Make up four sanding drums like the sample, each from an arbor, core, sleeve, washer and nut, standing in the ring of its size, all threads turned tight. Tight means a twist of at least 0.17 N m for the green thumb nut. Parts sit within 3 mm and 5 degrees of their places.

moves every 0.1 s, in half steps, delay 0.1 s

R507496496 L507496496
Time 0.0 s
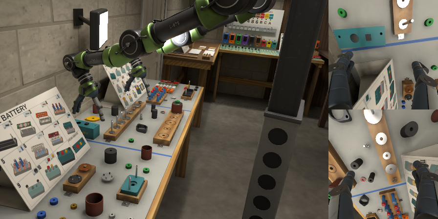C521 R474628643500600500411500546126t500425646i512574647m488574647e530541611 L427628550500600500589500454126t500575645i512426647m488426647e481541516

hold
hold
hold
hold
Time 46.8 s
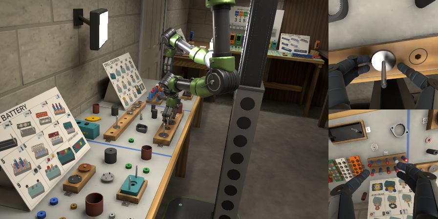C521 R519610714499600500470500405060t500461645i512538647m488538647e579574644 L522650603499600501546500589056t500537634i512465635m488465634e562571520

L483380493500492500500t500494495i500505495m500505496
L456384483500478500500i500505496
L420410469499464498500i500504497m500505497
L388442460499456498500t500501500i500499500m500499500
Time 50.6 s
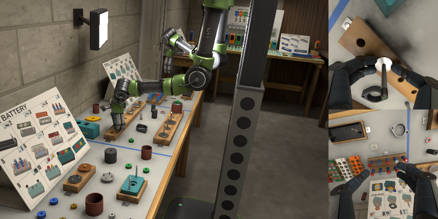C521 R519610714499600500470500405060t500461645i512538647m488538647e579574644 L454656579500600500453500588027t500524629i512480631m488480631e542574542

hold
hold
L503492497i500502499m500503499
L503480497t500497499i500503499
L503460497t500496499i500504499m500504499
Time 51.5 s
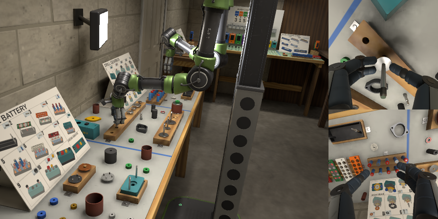C521 R519610714499600500470500405060t500461645i512538647m488538647e579574644 L455647579500600500456500590024t500521629i512479631m488479631e544574542

L525408513500548500500i500506497m500507497
L541418523500552497500t500492496i500507497
L554430532500554497500
L568448539500554497500t500491495m500508496
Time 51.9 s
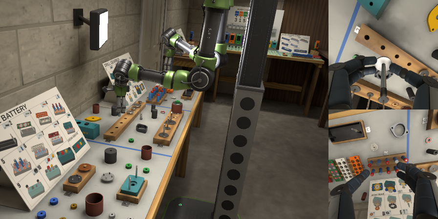C521 R519610714500600500470500405060t500461645i512538647m488538647e579574644 L458633581500600500479500598024t500521629i512480631m488479631e545574541

L578464544500554500500
L583480547500552500500t500490494i500508496m500509496
L585490548500552500500
L585496548502552499500
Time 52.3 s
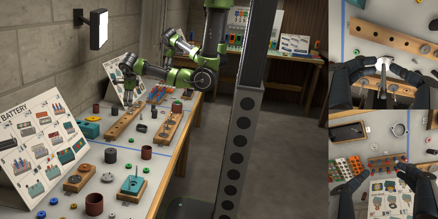C521 R519610714499600500470500405060t500461645i512538647m488538647e579574644 L469628588499600499508501600024t500521628i512480630m488479631e549574540

L586498547502552499500
L586498547502554499500
L587498549502554499500
L587498549500552497500
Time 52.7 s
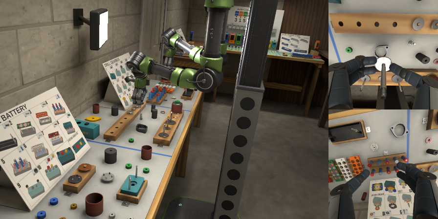C521 R519610714500600500470500405060t500461645i512538647m488538647e579574644 L482627595499600500535501594024t500521628i512480630m488479631e552574538

L587498549500552497500
L586498547502552499500
L586498550502552499500
L586500550502552499500
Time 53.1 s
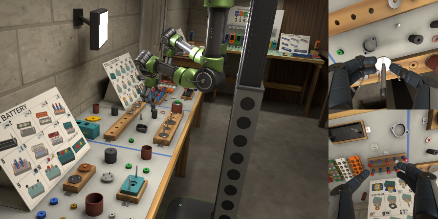C521 R519610714499600500470500405060t500461645i512538647m488538647e579574644 L495627603500600500560500580024t500521628i512480630m488479631e553574537

L586500550500554500500
L586500547500554500500
L586500547502554499500
L586504547502552499500
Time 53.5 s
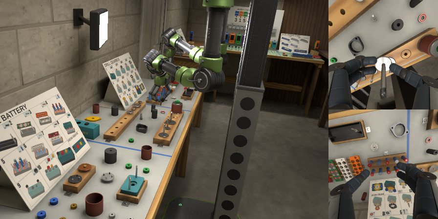C521 R519610714500600500470500405060t500461645i512538647m488538647e579574644 L508627611499600499580501560024t500521628i512480630m488479631e552574536

L583514547500552497500
L579530542500552497500
L571546539502552499500
L556564531502552499500
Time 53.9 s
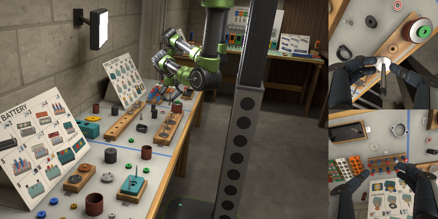C521 R519610714500600500470500405060t500461645i512538647m488538647e579574644 L520630618500600499593500536024t500521628i512480630m488479631e549574538

L541576520502552499500
L525578510502552499500
L514570504500550500500
L506548500500538500500
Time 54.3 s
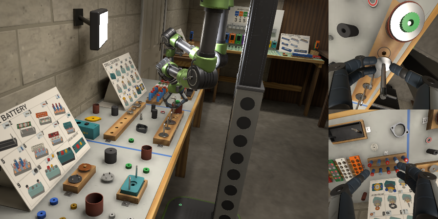C521 R519610714499600500470500405060t500461645i512538647m488538647e579574644 L526642622500600500600500509024t500521628i512480630m488479631e546574543

hold
hold
hold
hold
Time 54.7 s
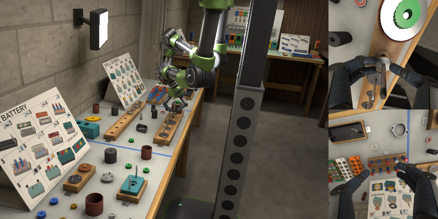C521 R519610714499600500470500405060t500461645i512538647m488538647e579574644 L527646622500600500600500496024t500521628i512480630m488479631e545574546

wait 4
L502504499498500501500
L502510499496500501500
L502514499
L502514499
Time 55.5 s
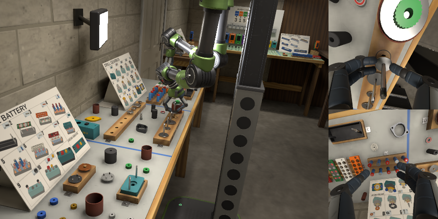C521 R519610714499600500470500405060t500461645i512538647m488538647e579574644 L527647622500600499600500496024t500521628i512480630m488479631e544574547

L502514499
L502512499
L502510499
hold
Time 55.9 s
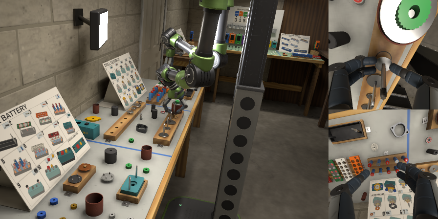C521 R519610714499600500470500405060t500461645i512538647m488538647e579574644 L526649622500600498600500496024t500521628i512479630m488479631e544574548

hold
hold
hold
L503508497
L503518497
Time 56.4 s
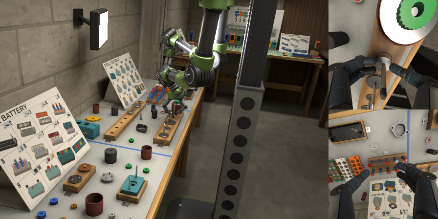C521 R519610714499600500470500405060t500461645i512538647m488538647e579574644 L526650622500600498600500496024t500521628i512479630m488479631e544574548

L503524497
L503524497
L503520497
L503514497
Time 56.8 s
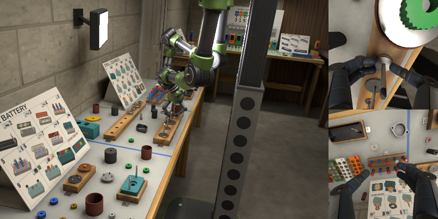C521 R519610714499600500470500405060t500461645i512538647m488538647e579574644 L526653623500600498600500496024t500521628i512479630m488479631e544574549

hold
hold
L503504497t500489495i500508498
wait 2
Lt500492496i500506498m500507497
Lt500497499i500502499m500503499
Lt500501500i500499500m500499500
Lt500503500i500498500m500498500
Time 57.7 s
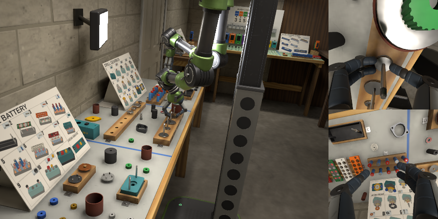C521 R519610714499600500470500405060t500461645i512538647m488538647e579574644 L527654623500600498600500496024t500520628i512479631m488478631e543574549

Lt500504501i500496500m500497500
L500500497t500506501i500495500m500495500
Lt500508501i500494500m500495500
Lt500508501i500494500
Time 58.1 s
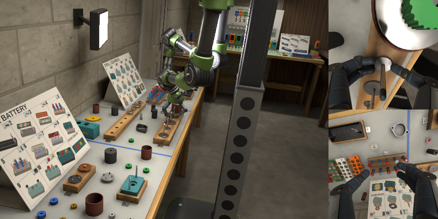C521 R519610714499600500470500405060t500461645i512538647m488538647e579574644 L527655623500600498600500496030t500523628i512476630m488476631e543574549

Lt500507501i500495500
Lt500505502i500498500
Li500501500
hold
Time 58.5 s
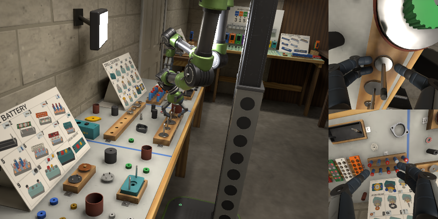C521 R519610714499600500470500405060t500461645i512538647m488538647e579574644 L526655622500600498600500496043t500531629i512471631m488472631e543574549

L503498497t500501501
L503496497
L503492497t500500501
hold
Lt500498500
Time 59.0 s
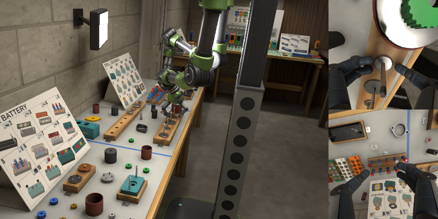C521 R519610714499600500470500405060t500461645i512538647m488538647e579574644 L527654622500600498600500496043t500532630i512472631m488472631e543574549

Lt500498499
Lt500498499
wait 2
L502472499504500502500
L502444499508500503500
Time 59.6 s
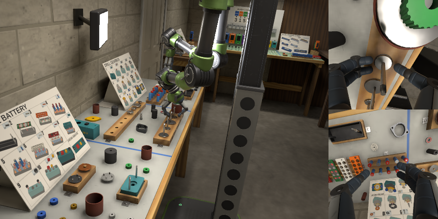C521 R519610714499600500470500405060t500461645i512538647m488538647e579574644 L527653622500600498600500496040t500530629i512472631m488472631e543574549

L500408497513500502500
L502386496514500504500
L502380496514500504500
L503388495514500504500
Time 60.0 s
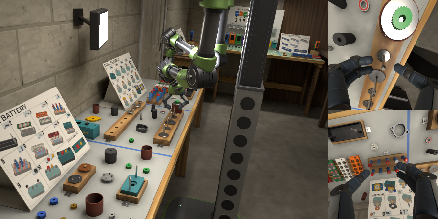C521 R519610714499600500470500405060t500461645i512538647m488538647e579574644 L527640623498600504600502496040t500530629i512472631m488472631e546574544

L502420496511500504500
L502454496
hold
hold
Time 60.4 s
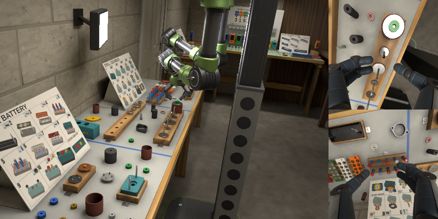C521 R519610714499600500470500405060t500461645i512538647m488538647e579574644 L527628622496599510600504496040t500530629i512472631m488472631e548574540

hold
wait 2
Lt500506506i500495506m500494506
Lt500520515i500480514m500480514
Lt500535516i500465516m500465516
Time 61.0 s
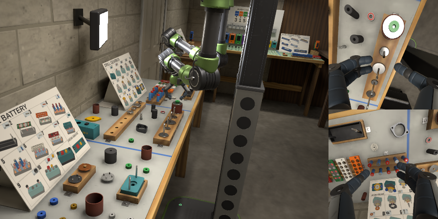C521 R519610714499600500470500405060t500461645i512538647m488538647e579574644 L527628622496599510600504496047t500533633i512469634m488468634e548574540

Lt500535510i500462509m500462509
Lt500522503m500475502
Lt500513499i500488499m500488499
hold
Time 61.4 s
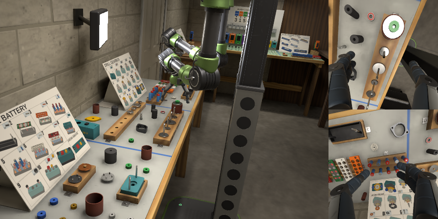C521 R519610714499600500470500405060t500461645i512538647m488538647e579574644 L527628622496599510600504496125t500570647i512428647m488428647e548574540

hold
L496498501499496498500t500496500i500505500m500505500
L490498504499492498500t500488500i500512500m500512500
L484498506499490498500i500512500m500512500
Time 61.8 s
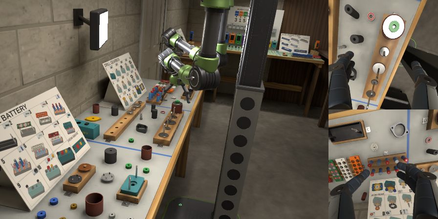C521 R519610714499600500470500405060t500461645i512538647m488538647e579574644 L526628623496600509600504497121t500570646i512432647m488432647e547574540

L482500507499490498500t500490499i500511499m500511499
L482500507499488498500t500490500i500511500m500511500
L481500506497488500500t500489500i500512500m500511500
L480500507497488500500t500489500i500513500m500512500
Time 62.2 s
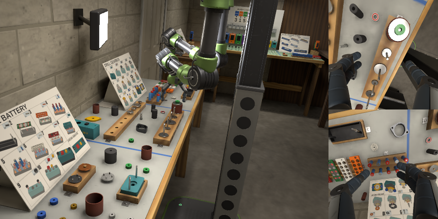C521 R519610714499600500470500405060t500461645i512538647m488538647e579574644 L523628624497600508600503503096t500558646i512445647m488445647e547574542

L477498510497488500500t500489500i500512500m500512500
L472498511499488498500t500489500i500512500m500512500
L471498512499488498500t500489500i500512500m500512500
L468500512499488498500t500489500i500512500m500512500
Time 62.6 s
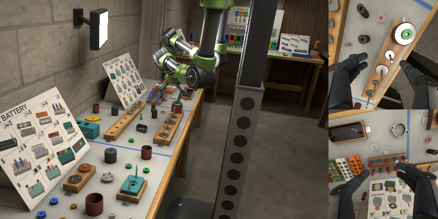C521 R519610714499600500470500405060t500461645i512538647m488538647e579574644 L519628625497600506600502509068t500544646i512459647m488459647e545574544

L468500512497488500500t500488500i500510500m500511500
L468500512497488500500t500494500i500505500m500505500
L468500512497488500500t500495500i500504500m500504500
L468500512499488498500t500497499
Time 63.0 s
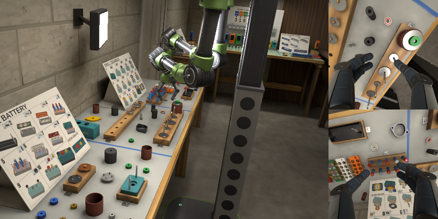C521 R519610714499600500470500405060t500461645i512538647m488538647e579574644 L514628627497600505599502515047t500533646i512470647m488469647e543574547

L468500512499488498500t500491498i500507499m500507499
L469502511499488498500t500496499i500503499m500503499
L469502511497488500500t500500501i500499500m500499500
L471502512497490500500t500503501m500498501
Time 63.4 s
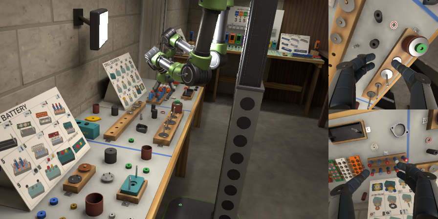C521 R519610714499600500470500405060t500461645i512538647m488538647e579574644 L509628629498600504598501522036t500527645i512474646m488474646e541573551

L472502511497488500500
L474504510499488498500
L477504507499488498500
L481506506499488498500
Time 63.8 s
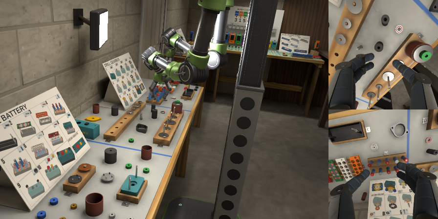C521 R519610714499600500470500405060t500461645i512538647m488538647e579574644 L505629631499600502596501528041t500530646i512472646m488472647e538573554

L486506505499488498500
L488508505499488498500
L490508504499488498500
L490508504499488498500
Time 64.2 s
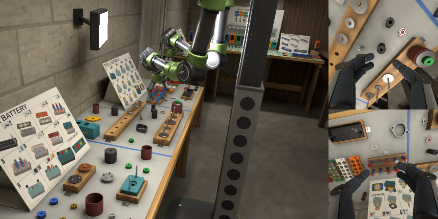C521 R519610714499600500470500405060t500461645i512538647m488538647e579574644 L502630632500600501594500534041t500530646i512472646m488472647e536572556

L490508501499490498500
L493504501499492498500
hold
hold
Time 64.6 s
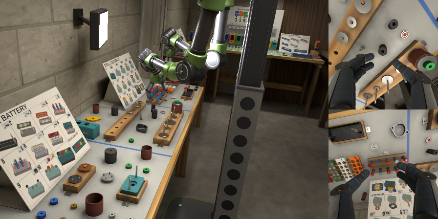C521 R519610714499600500470500405060t500461645i512538647m488538647e579574644 L501631633500600500592500538041t500530646i512472646m488472647e536572556

L502500499
hold
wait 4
L502526499
L502554499t500496500i500504500m500505500
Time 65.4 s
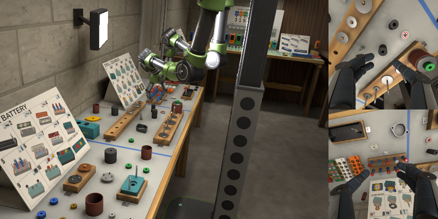C521 R519610714499600500470500405060t500461645i512538647m488538647e579574644 L500631633501600500592500539041t500530646i512472646m488472647e535572557

L502582499t500495500i500505500m500506500
L500592500501500502500t500495500m500506499
L500586497t500495500i500505500m500506499
L500572497t500495500i500505500m500506500
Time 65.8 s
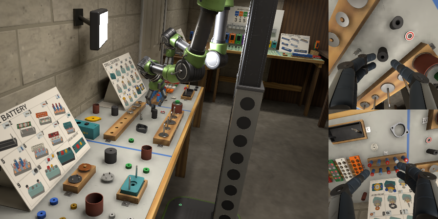C521 R519610714499600500470500405060t500461645i512538647m488538647e579574644 L500643633501600500592499539031t500525646i512476646m488477647e535572558

L502546496t500495500
Lt500498500i500505500m500499500
L502510499t500497499i500501500m500502499
Lt500493498i500504499m500506498
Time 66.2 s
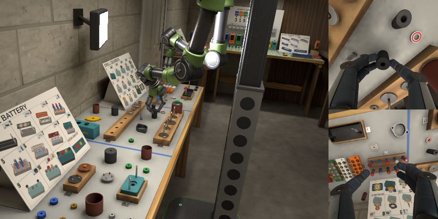C521 R519610714499600500470500405060t500461645i512538647m488538647e579574644 L500650633500600500592500539025t500522646i512480647m488480647e534571559

Lt500488495i500508497m500510497
Lt500487495i500510497m500511497
hold
Lm500511497
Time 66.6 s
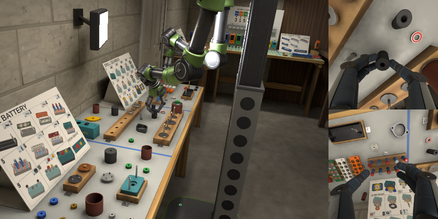C521 R519610714499600500470500405060t500461645i512538647m488538647e579574644 L500651633500600500592500539023t500520645i512480646m488481646e533571559

L500498497
L502488496
L502472496
L502452499
L502432499
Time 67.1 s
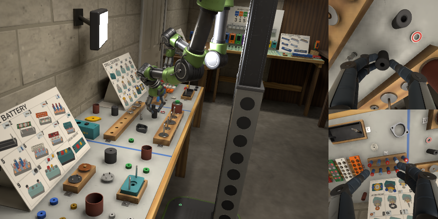C521 R519610714499600500470500405060t500461645i512538647m488538647e579574644 L500650633500600500592500539023t500520645i512480646m488481647e534572559

L507410496
L515392493
L532384485
L553390475
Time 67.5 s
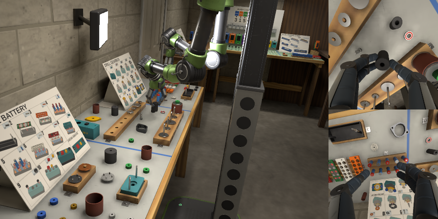C521 R519610714499600500470500405060t500461645i512538647m488538647e579574644 L501638633500600501592500539023t500520645i512480646m488481647e536572556

L580416464
L599444456
L610474452
L605494453
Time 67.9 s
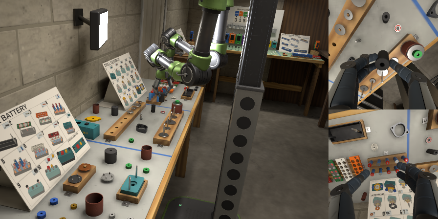C521 R519610714500600500470500405060t500461645i512538647m488538647e579574644 L511623629500600501592500539023t500520645i512480646m488481647e542574549

L586512462
L563520472
L538518483
L519512491
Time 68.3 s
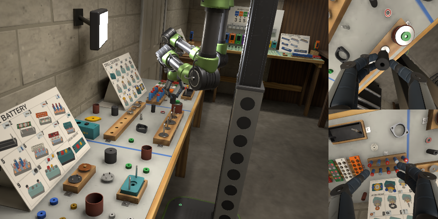C521 R519610714499600500470500405060t500461645i512538647m488538647e579574644 L526624623500600500592500539023t500520645i512480646m488481647e548574538

hold
hold
hold
hold
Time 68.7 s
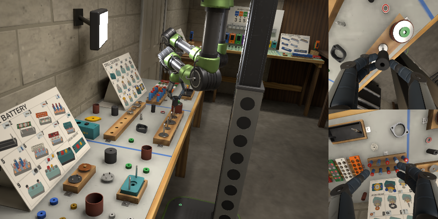C521 R519610714499600500470500405060t500461645i512538647m488538647e579574644 L527625622500600500592500539023t500520645i512480646m488481647e549574538

Lt500489497i500510496m500512496
hold
hold
L502500499498500504500
L503504500498500507500
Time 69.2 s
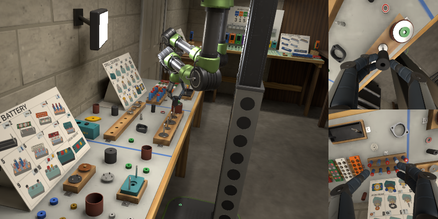C521 R519610714499600500470500405060t500461645i512538647m488538647e579574644 L527625622500600500592500539023t500521645i512481646m488481647e549574538

L503510500
L504520499
L503532497
L502542499
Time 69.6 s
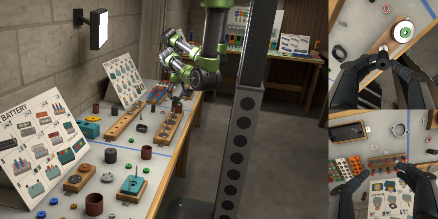C521 R519610714499600500470500405060t500461645i512538647m488538647e579574644 L527627622497600499592503539023t500521645i512481646m488481647e549574537

L502552499
L502558499
L502558499
L502552499
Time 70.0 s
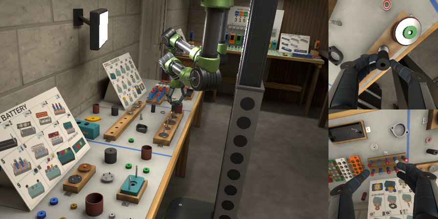C521 R519610714499600500470500405060t500461645i512538647m488538647e579574644 L527635622497600499592503539023t500521645i512481646m488481646e549574538

L502542499
L502530499
L500518497
hold
